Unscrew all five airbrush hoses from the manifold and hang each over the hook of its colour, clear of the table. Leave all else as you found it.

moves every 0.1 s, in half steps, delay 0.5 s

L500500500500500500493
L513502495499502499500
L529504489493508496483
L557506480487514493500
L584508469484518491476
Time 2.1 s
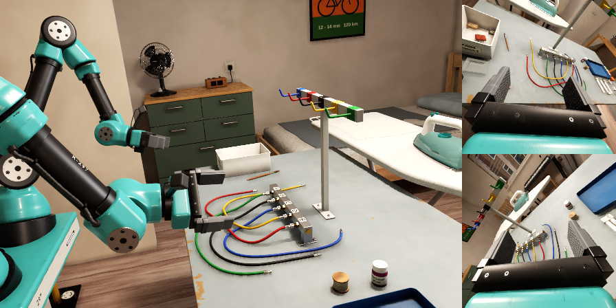C519 R491583415596515525513556418094 L434590549596527498505473404094

L601510463480522489500
L610512458478524488473
L610512458481524491500
L612516459483524495479
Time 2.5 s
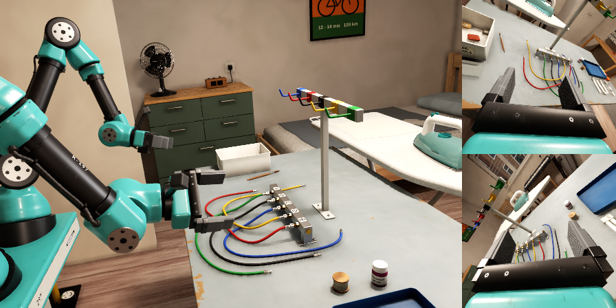C519 R491583415596515525513556418094 L441591546597523491499468405072

L602518464493520507500
L585522470508514521496
L569524479517506529500
L558526485521500533500
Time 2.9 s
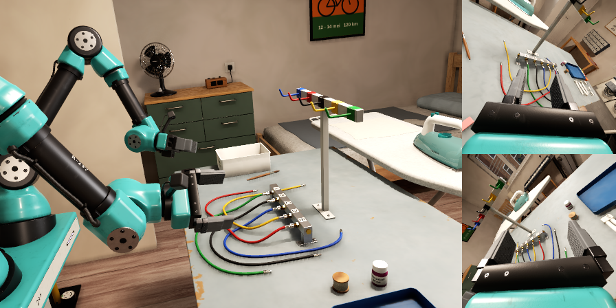C519 R491583415596515525513556418094 L464593537595513472480455413037

L553526484522496535500
L550528484524494533500
L549530488525490532500
L548528490525486529500
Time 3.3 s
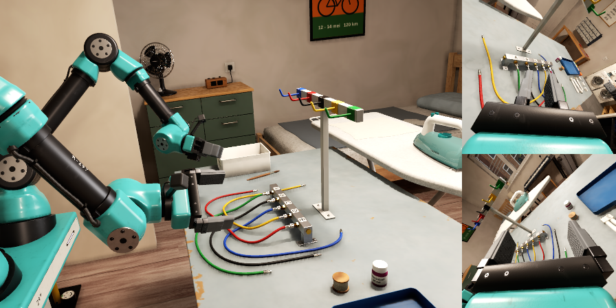C519 R491583415596515525513556418094 L484598531589525462476454414024

L546530489525486529500
L544530491525484523500
L542528493523482522500
L541528494525478520500
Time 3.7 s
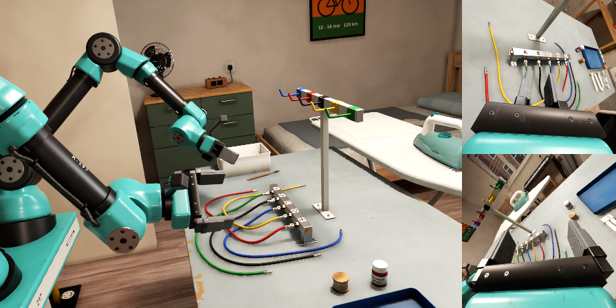C519 R491583415596515525513556418094 L495605528581552472490466407024

L538530494525478518500
L531522493522480512500
L520514497513486507500
L510506498506494503500
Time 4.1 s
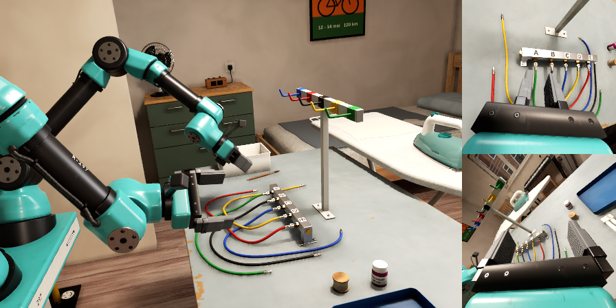C519 R491583415596515525513556418094 L505612526571570493507483402024

L503502500
hold
hold
L501508499
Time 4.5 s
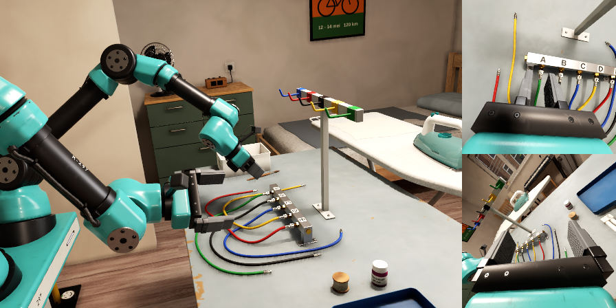C519 R491583415596515525513556418094 L512617525563577513521499402024

L506518497500500500497
L510534493
L511544491
L511548491500502500500
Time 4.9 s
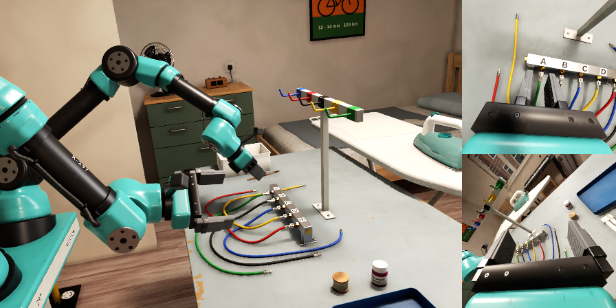C519 R491583415596515525513556418094 L512617525563577514522500402024

L510548493
L505538494
L503524497500500500497
L501514496
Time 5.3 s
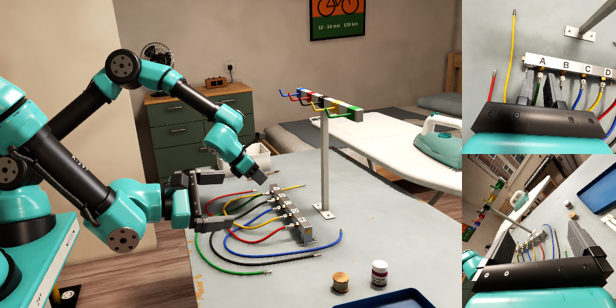C519 R491583415596515525513556418094 L514624523563577514522500402021

L501514493
L501516496
L501522496
L501524496
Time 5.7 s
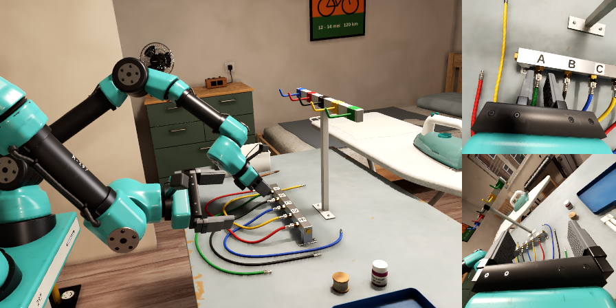C519 R491583415596515525513556418094 L515632522563577513521500402018

R500500500 L500526497
L500522497
L500518497
L497510506
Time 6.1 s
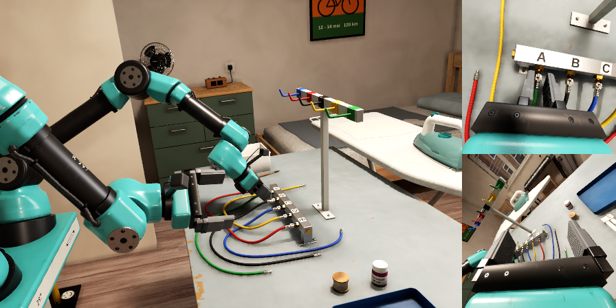C519 R491583415596515525513556418094 L515635522563577514521500402019

L496502516
L496492513
R500500500 L499484504
L502476504
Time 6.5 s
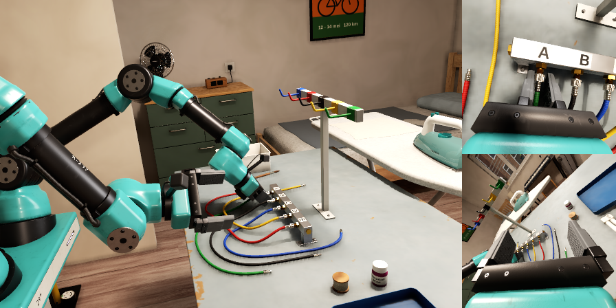C519 R491583415596515525513556418094 L515640522563577514521500402019

L502474504
R500500500 L503476506
L504482504
L506490500
